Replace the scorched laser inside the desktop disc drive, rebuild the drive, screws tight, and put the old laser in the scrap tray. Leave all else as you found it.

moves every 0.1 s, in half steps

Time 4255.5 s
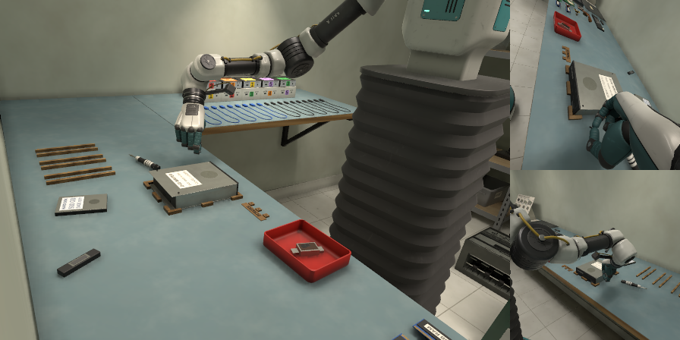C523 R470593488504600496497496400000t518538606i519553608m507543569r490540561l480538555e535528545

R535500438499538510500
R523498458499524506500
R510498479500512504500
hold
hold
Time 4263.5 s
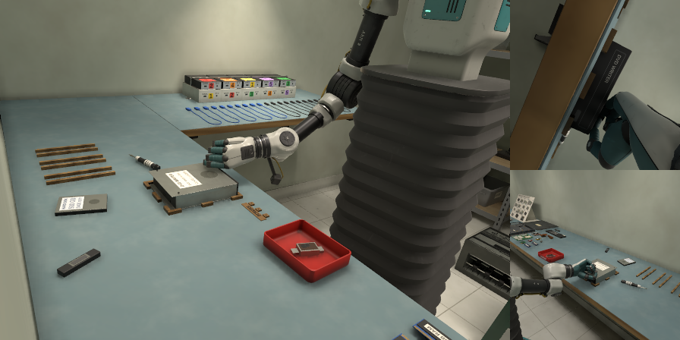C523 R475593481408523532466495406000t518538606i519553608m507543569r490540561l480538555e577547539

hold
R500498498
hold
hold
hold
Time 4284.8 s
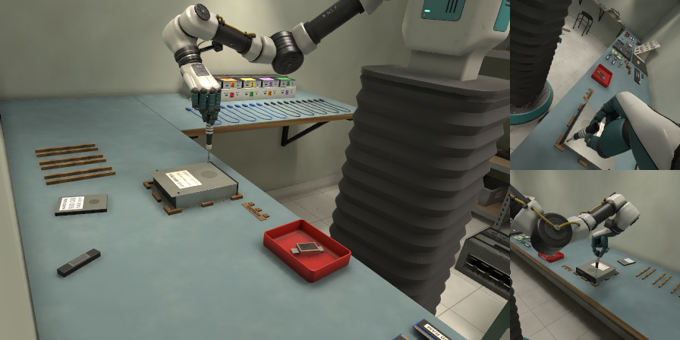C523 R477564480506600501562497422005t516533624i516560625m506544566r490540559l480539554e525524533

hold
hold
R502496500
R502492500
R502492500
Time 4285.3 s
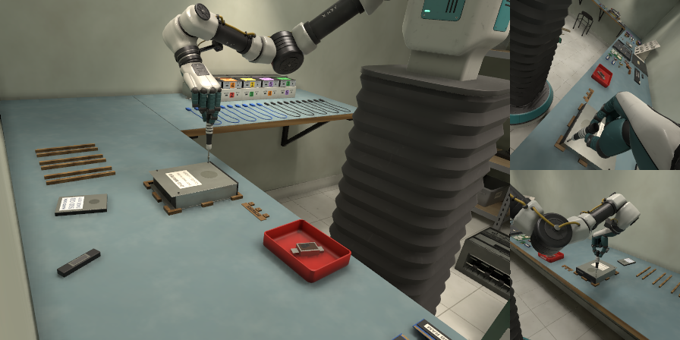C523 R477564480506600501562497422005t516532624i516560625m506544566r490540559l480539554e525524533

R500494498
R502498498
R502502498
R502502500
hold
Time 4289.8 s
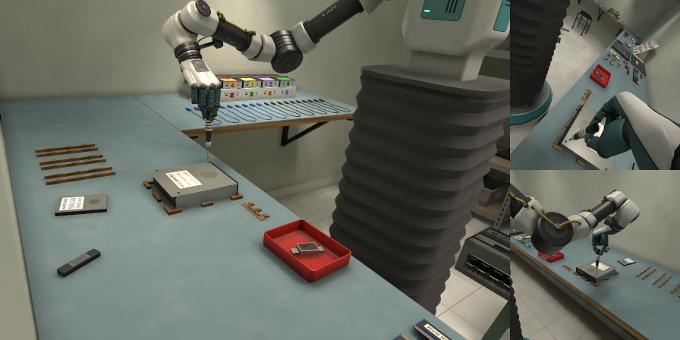C523 R476562480506600500562497421005t515532624i516560625m506544566r490540559l480538554e525523534

hold
R502498500
hold
R502502498
R504508500502500502500
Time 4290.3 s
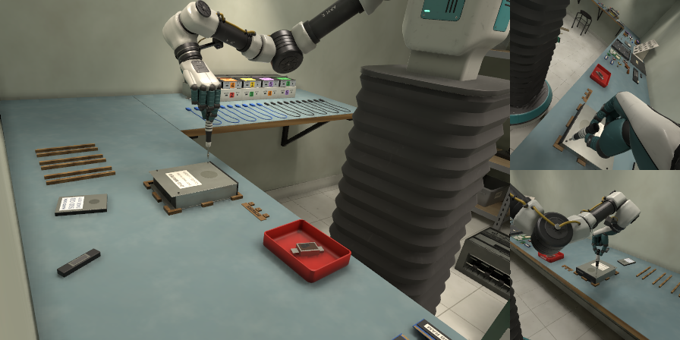C523 R476563480506600501561497421005t515532624i516560625m506544566r490540559l480538554e525523534

R504510502
R504506502
R502502500
hold
hold
hold
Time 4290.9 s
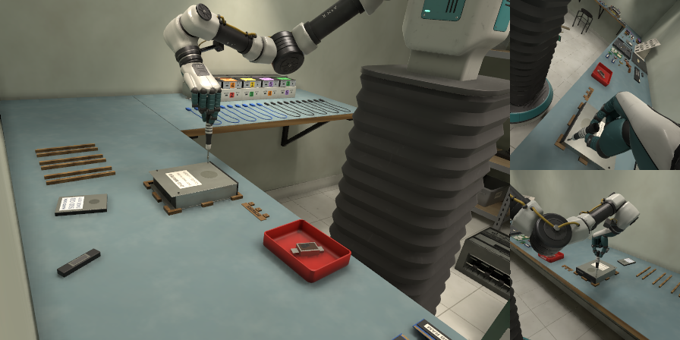C523 R476564480505600501562498421005t515532624i516560625m506544566r490540559l480538554e526524533

R502500500502542500500
R502500502502586500500
R503500506500602502500
R505500507500598502500
R504500502498590500500
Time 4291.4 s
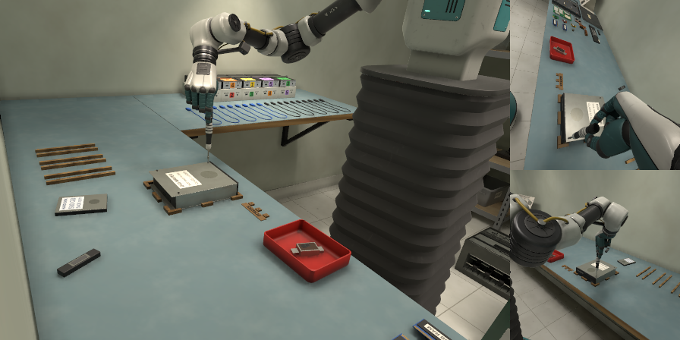C523 R476564482504600499493500400005t515532624i516560625m506544566r490540559l480538554e533518556

R504500498498584500500
R502500496498582502500
R502500496500584502500
R504500498500586500500
R504500500500592500500
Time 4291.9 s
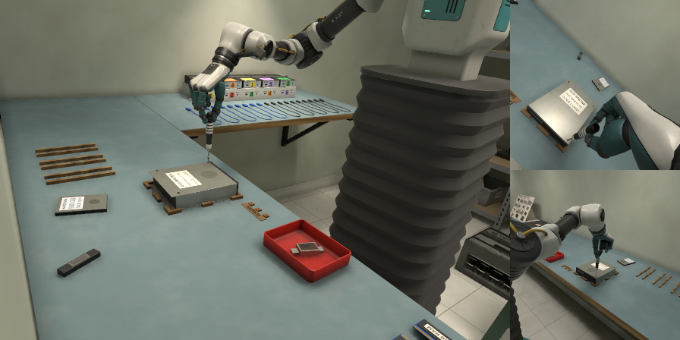C523 R476564482503600496426499432005t515532624i516560625m506544566r490540559l480538554e544523562

R504500500500598502500
R504498498500604502500
R504498496502608500500
R504500496502610500500
R506500497502612500500
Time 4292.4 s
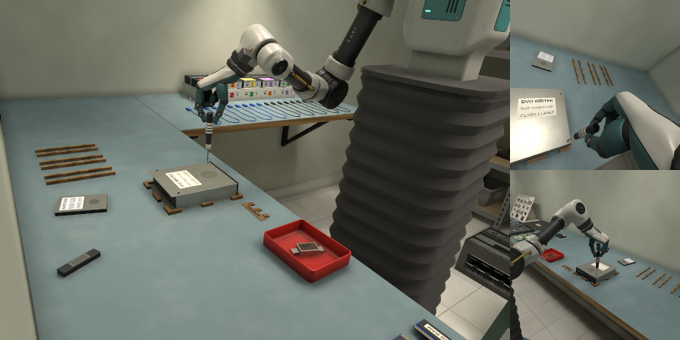C523 R477564482498600495402499520005t515532624i516560625m506544566r490540559l480538554e561546529

R506500497502612500500
R504500496502610500500
R502494496502580500500
R502488496502538500500
R502488500500484500500
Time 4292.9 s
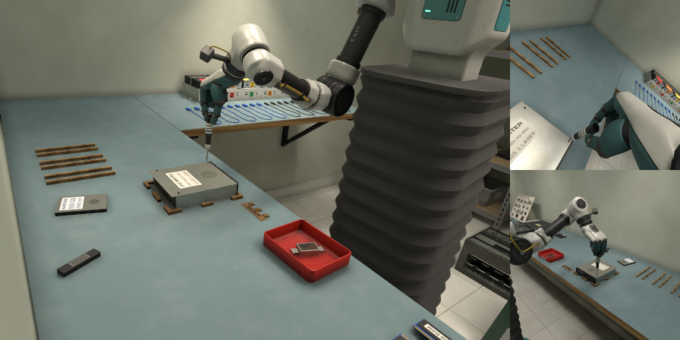C523 R477564481496600498434499575005t515532624i516560625m506544566r490540559l480538554e559546503

R502488502500432500500
R502490504500402500500
R500490502500392500500
R498494500500392502500
R498494496500392502500
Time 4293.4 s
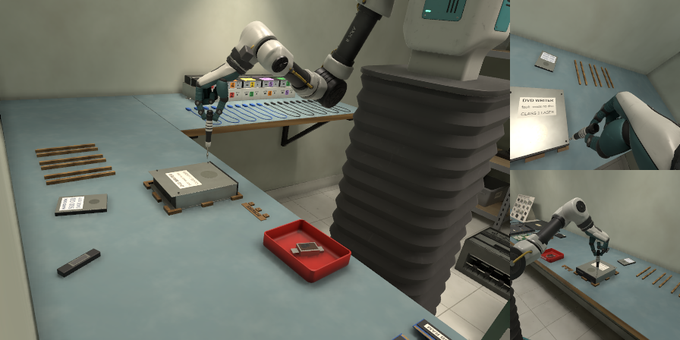C523 R477563482498600496400498496005t515532624i516560625m506544566r490540559l480538554e559546530

R499494494498396500500
R501494494498396498500
R501496494498398498500
R501496494498408498500
R499494494498416500500
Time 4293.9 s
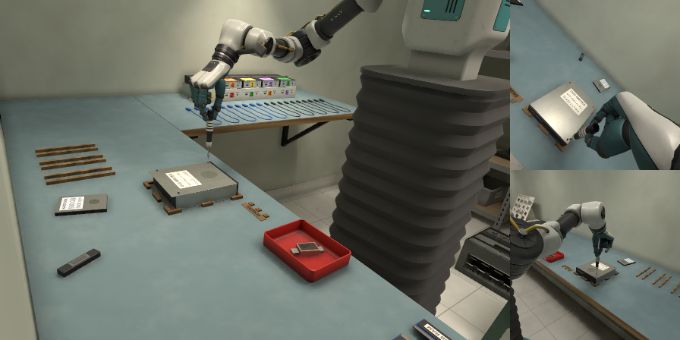C523 R477562482503600497440500420005t515532624i516560625m506544566r490540559l480538554e542521563

R499494494498418500500
R498494496498418500500
R498496496498418498500
R498494496500412498500
R501494494498406500500
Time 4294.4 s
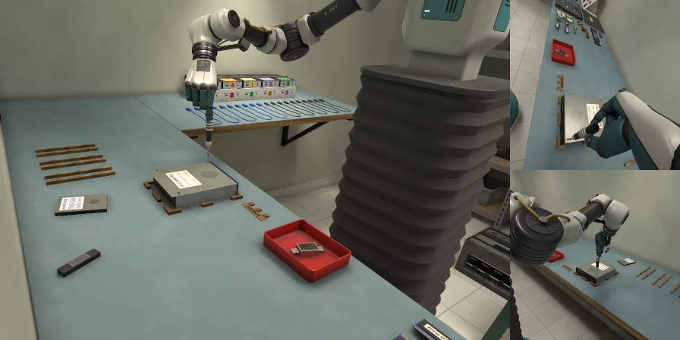C523 R476562481505600500512499401005t515532624i516560625m506544566r490540559l480538554e532517556

R503494492498400500500
R505496494500402500500
R505494494500434500500
hold
R502496502502496500500
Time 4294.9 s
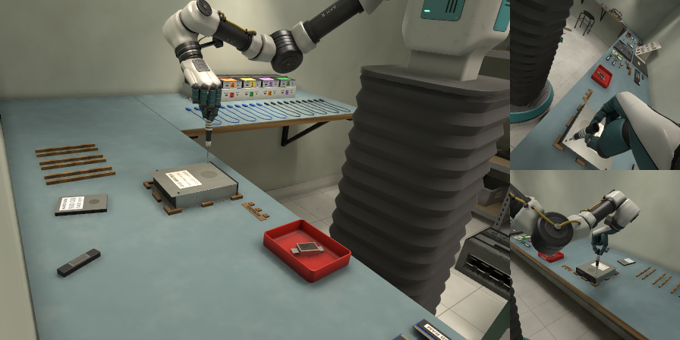C523 R476562480504600501563498423005t515532624i516560625m506544566r490540559l480538554e525523534

hold
hold
hold
hold
R502498498
hold
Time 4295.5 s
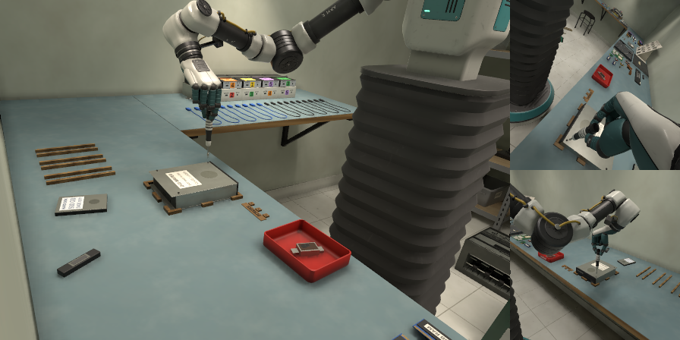C523 R476562480504600501563498423005t515532624i516560625m506544566r490540559l480538554e525523533

hold
hold
R502504498
R504510498502500500500
R504510500
R504506500
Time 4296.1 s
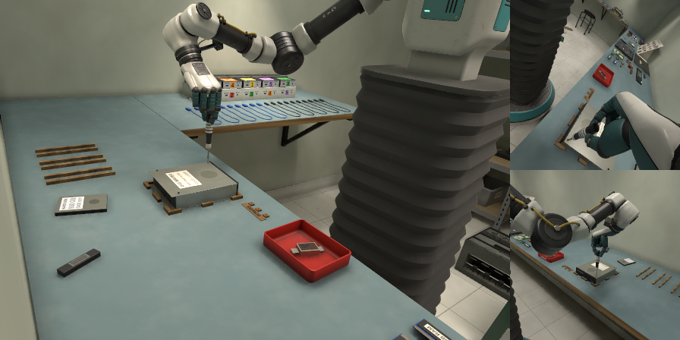C523 R476564480504600502563499423005t515532624i516560625m506544566r490540559l480538554e526524532

hold
hold
hold
hold
R502500502500544502500
R500500502500588502500
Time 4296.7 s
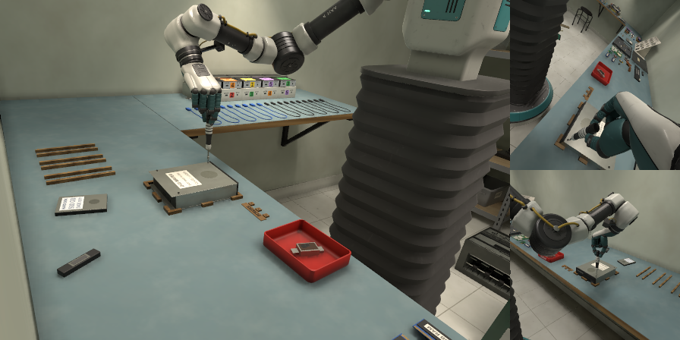C523 R476564480504600502554500416005t515532624i516560625m506544566r490540559l480538554e527524537

R503498506500602500500
R504500504500598500500
R504500502500592500500
R502500498498588500500
R502500496498584502500
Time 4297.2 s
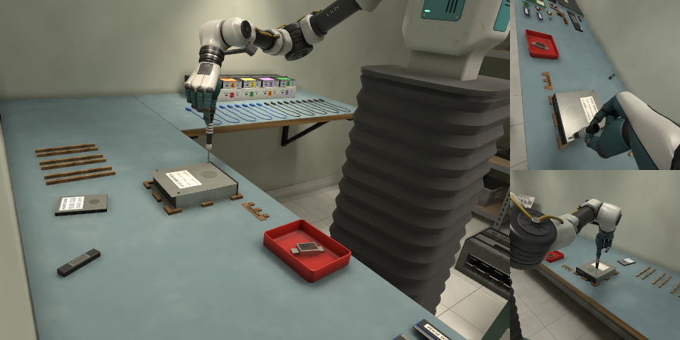C523 R476564481505600499472500404005t515532624i516560625m506544566r490540559l480538554e536517561

R504500498500586502500
R504500498500590502500
R504500500500592500500
R504500500500598500500
R502500498500606502500
